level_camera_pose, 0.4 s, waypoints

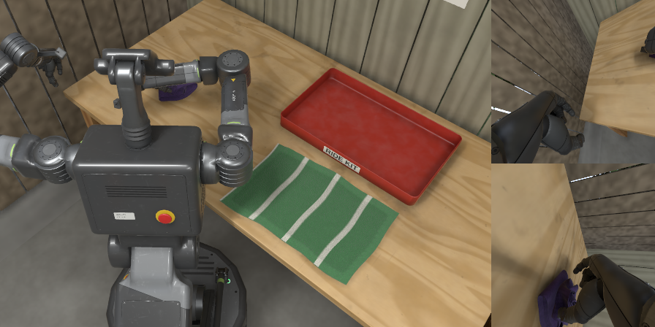R -279 1125 1186, 60 72 35, -50 0 86, 49, tips 15 3 124, 15 90 125, 6 43 74, -10 41 64, -22 40 58. L -591 1039 1114, 0 100 0, -2 0 -100, 24, tips 15 -20 124, 15 -73 125, 7 -44 74, -10 -40 66, -21 -39 59. Base. Camera 1968, 0 80 60, 100 0 0
R430781546560572535450500586049t500500500i500500500m500500500r500500500l500500500 L352760529500600500498500400024t500500500i500500500m500500500r500500500l500500500 B500500500

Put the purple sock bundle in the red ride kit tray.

R429772546543586525450500586049m500500501r500499502l501500502 Li500499501l499500500
